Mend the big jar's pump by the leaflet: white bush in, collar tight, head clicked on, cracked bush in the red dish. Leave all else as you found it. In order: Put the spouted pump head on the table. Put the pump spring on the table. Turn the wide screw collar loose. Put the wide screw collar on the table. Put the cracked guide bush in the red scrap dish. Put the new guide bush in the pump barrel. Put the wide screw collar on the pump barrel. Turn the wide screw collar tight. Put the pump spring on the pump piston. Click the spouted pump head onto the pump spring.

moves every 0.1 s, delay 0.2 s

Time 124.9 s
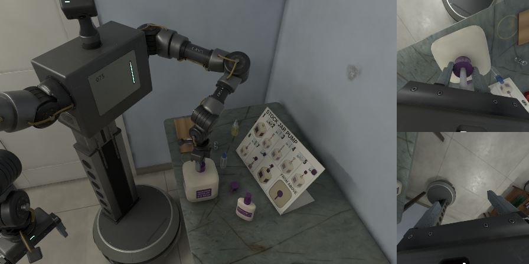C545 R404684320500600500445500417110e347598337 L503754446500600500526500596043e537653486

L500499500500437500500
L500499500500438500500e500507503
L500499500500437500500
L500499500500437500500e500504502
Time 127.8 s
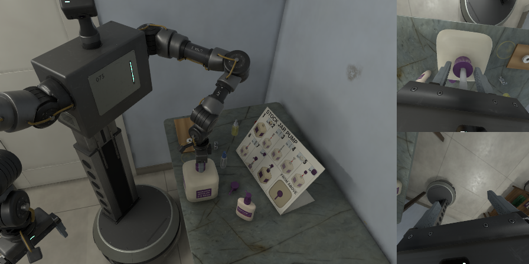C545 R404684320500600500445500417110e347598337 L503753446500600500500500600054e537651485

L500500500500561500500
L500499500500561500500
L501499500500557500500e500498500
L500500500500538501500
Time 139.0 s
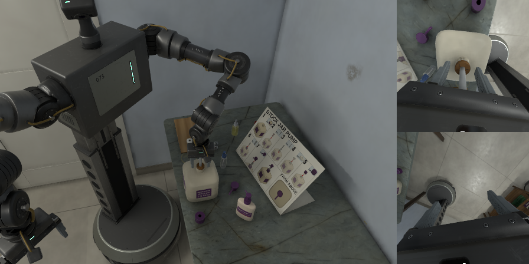C545 R404684320500600500445500417110e347598337 L503754446500600500400500492057e537654486

hold
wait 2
L500496500
L500490500
L500480500
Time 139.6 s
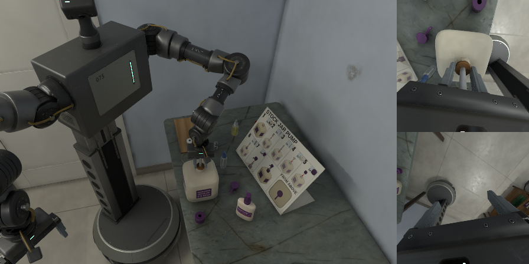C545 R404684320500600500445500417110e347598337 L503755446500600500400500492034e537654486

L500472500
L500464501
L500459501
L500456501e502463504
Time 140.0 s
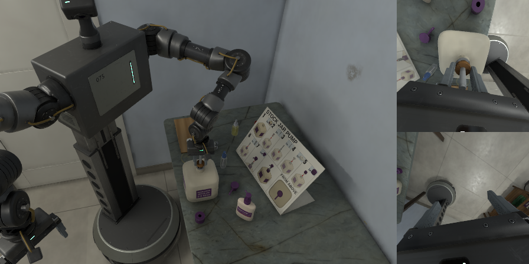C545 R404684320500600500445500417110e347598337 L503748446500600500400500492034e538650486

L502456502500499500500e501463506
L511462515500495499500e505466520
L522470529500491497500
L532485543500489496500
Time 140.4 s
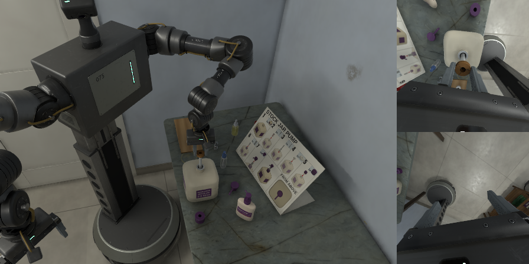C545 R404684320500600500445500417110e347598337 L503732446500600500400500492034e539637488

L537497549500488496500
L539508552500488495500
L538512550499488495500
L537515549499488495500e504509557
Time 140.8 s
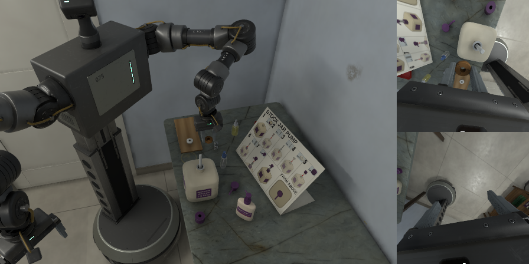C545 R404684320500600500445500417110e347598337 L514725460505600500402505479034e543630505

L537516548499488495500
L537517547499488495500
L537518547498488495500
L538520547498488495500
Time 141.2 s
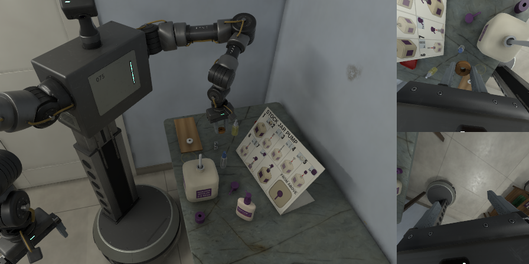C545 R404684320500600500445500417110e347598337 L528730479511599500408510463034e545634527

L538521546498489495500e488514553
L538522546498489495500e486513550
Re499500500 L539522545498488494500e484512546
L538523545497488494500e483513543
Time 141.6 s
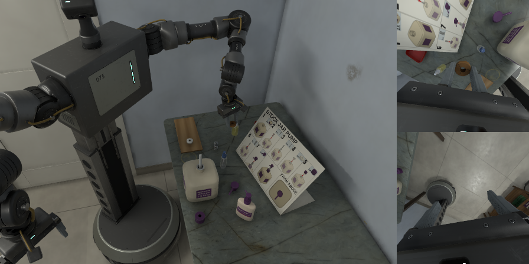C545 R404684320500600500445500417110e347598337 L543737497517599500415514449034e542640549

L539523544497488494500
L539525542497489495500
L539525541497489495500
L539527540496489495500
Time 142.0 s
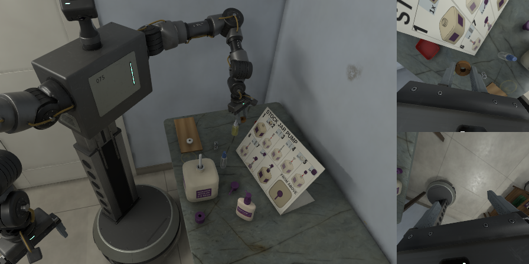C545 R404684320500600500445500417110e347599337 L557747515524597500425518436034e535645566

L540528539496488495500e492510512
L541530538496488495500e496512504
L541531535496489494500e497519500
L542535532496489494500
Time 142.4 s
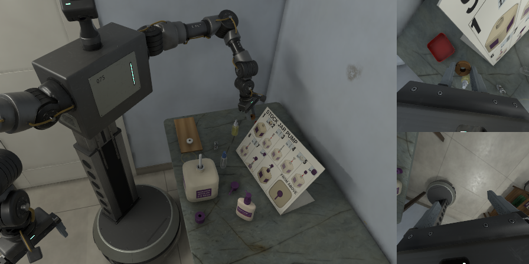C545 R404684320500600500445500417110e347599337 L573757531530595500437519425034e531650574

L542535527495489495500
L538533517495491495500
L531529507496492496500
L521522499498494497500
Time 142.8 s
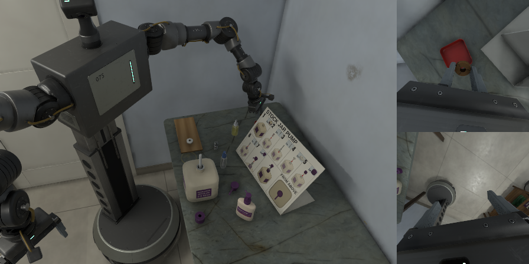C545 R404684320500600500445500417110e347598337 L589770544536593500451519415034e531659571

L513516495498496498500
L506509494
L503504495
L501501498
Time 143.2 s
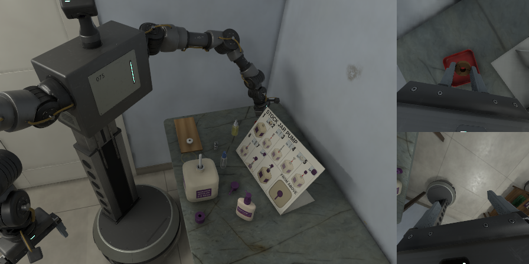C545 R405684320500600500445500417110e347598337 L598779546540592500459518411034e533667563

hold
hold
hold
hold
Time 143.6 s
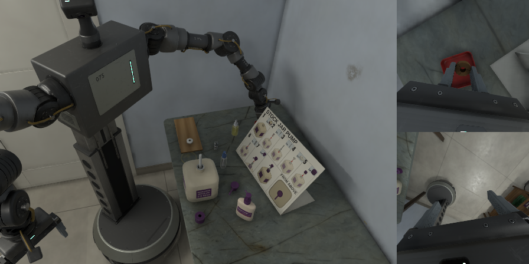C545 R404684320500600500445500417110e347598337 L599780545540592499459517410034e533669562

L496502503
L492505507
L489513511
L490519511
L493525508
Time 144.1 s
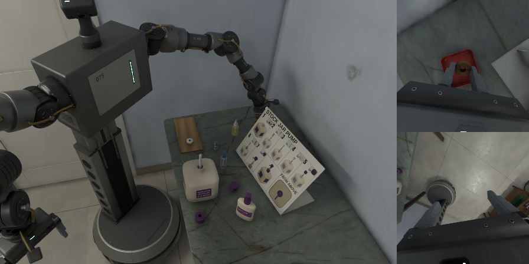C545 R404684320500600500445500417110e347598337 L597781546540592499459517410034e533669563

L497526503
L499521500
L500513500
L500505500
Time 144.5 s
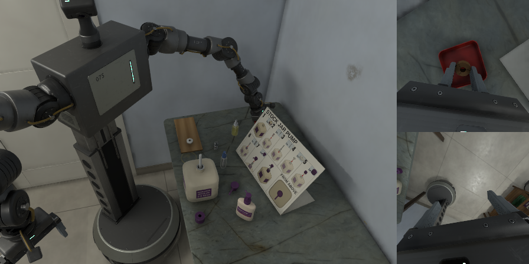C545 R404684320500600500445500417110e347598337 L595790549540592499459517410034e531675561

L500503500500499500516
Le502499496
L500501500500500500500
hold
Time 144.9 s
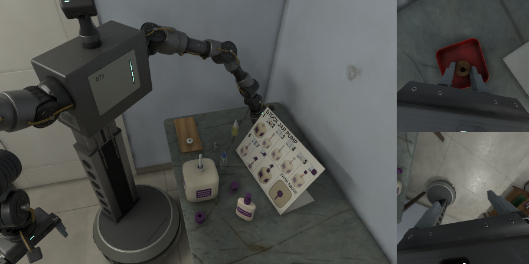C545 R404684320500600500445500417110e347598337 L595793549540592499460517410042e530679559

hold
hold
hold
hold
L500495500
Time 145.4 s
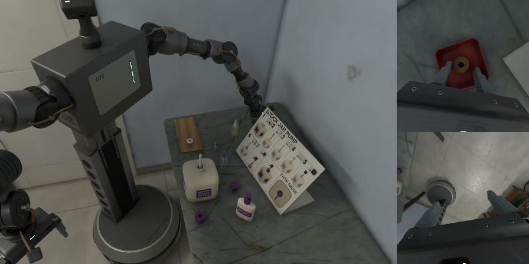C545 R404684320500600500445500417110e347598337 L595793549540592499459517410050e531678559

L500491500
L500484499
L498479499500500500514
L491467498500500502500
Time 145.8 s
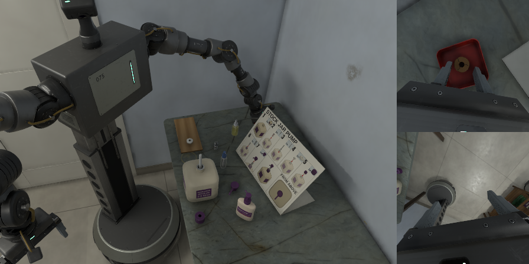C545 R404684320500600500445500417110e347598337 L595792549540592499460517410050e531677560

L481458495500501504500
L469456491500501505500
L459461488501501506500e490466530
L451470486501501506500e490474524
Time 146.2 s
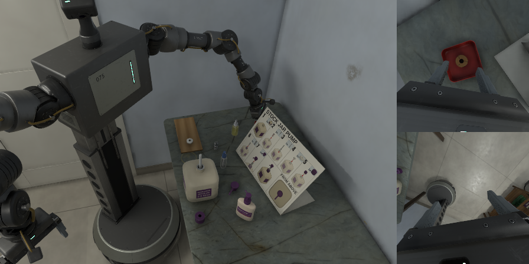C545 R405684320500600500445500417110e347598337 L592780548538592499459516410064e531667568

L448475485501501507500
L446481485500501507500
L445485485500501506500
L443489485500501506500
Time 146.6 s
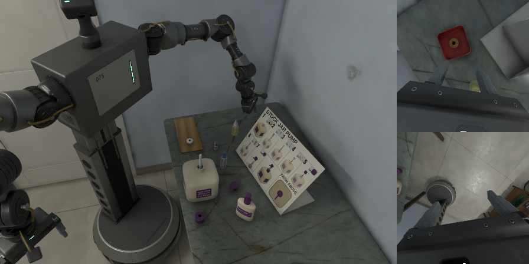C545 R404684320500600500445500417110e347598337 L574767543532595500457514411064e527656578

L442492484500501506500
L442496483500501507500
L442499483501501507500
L442503483501501507500e508504491
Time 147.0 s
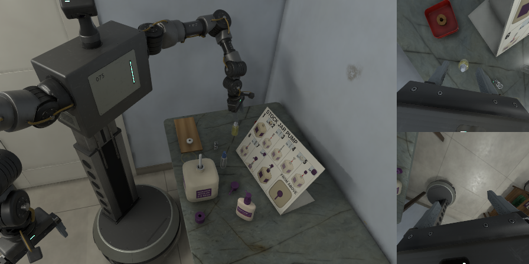C545 R404684320500600500445500417110e347598337 L553762537525597499454511412064e523653583

L443506484500501506500e509507486
L443510484500501506500
L444513485500501506500
L445517485500501506500
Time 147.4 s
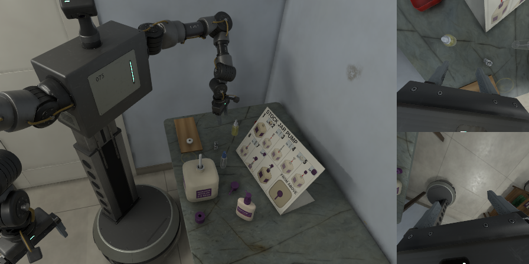C545 R404684320500600500445500417110e347598337 L531763531517599500453508412064e525655580

L447521485500501506500
L448525486500502506500
L450528487500502506500
L458528489500501506500e498536478
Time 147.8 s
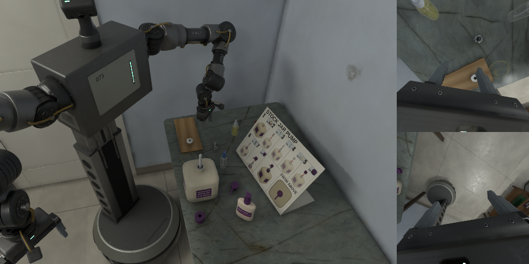C545 R404684320500600500445500417110e347598337 L510769525509600500451504413064e529664572

L467525491500500505500e496531484
L478519494e495523489
L485513496500501502500
L493507498
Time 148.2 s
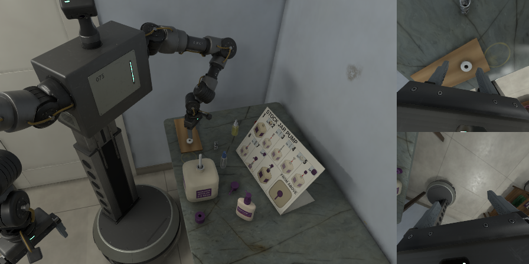C545 R404684320500600500445500417110e347598337 L493779520502600500450501414064e530677563

L496504499
hold
hold
hold
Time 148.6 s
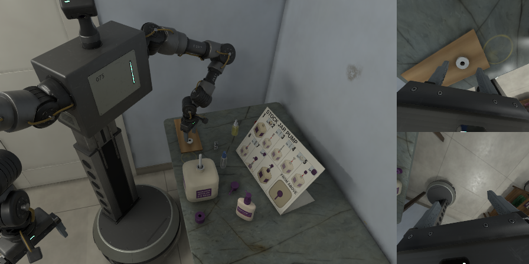C545 R404684320500600500445500417110e347598337 L489783519500600500449500414064e529681560

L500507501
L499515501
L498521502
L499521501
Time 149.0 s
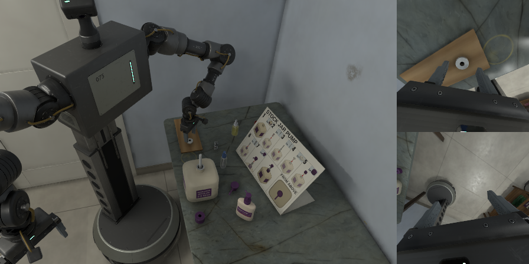C545 R404684320500600500445500417110e347598337 L489785519500600500449500414064e529682560

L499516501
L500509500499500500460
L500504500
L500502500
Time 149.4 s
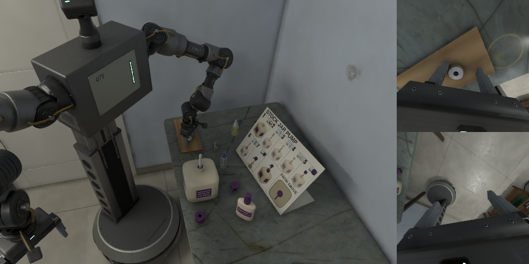C545 R404684320500600500445500417110e347598337 L488792520500600500449500414064e526686560

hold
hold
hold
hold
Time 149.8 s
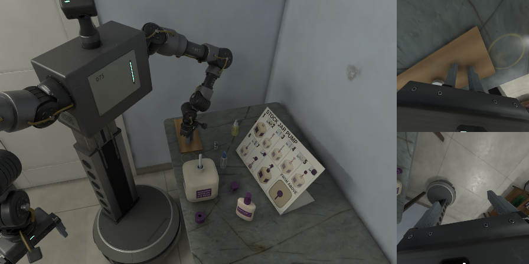C545 R404684320500600500445500417110e347598337 L489793520500600500449500414024e526686561

hold
L498494506500496500540
L495487513500492500500
L491480524500488500500
L487478531500485500500
L485481535501484500500
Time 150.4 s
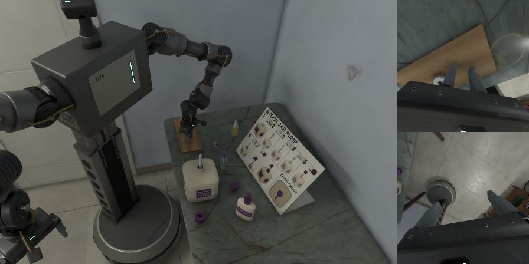C545 R404684320500600500445500417110e347598337 L487790523500600500454500411035e525685563

L486487533500485500500
L490494526500488500500
L493497519500492500500
L496499509500496500500
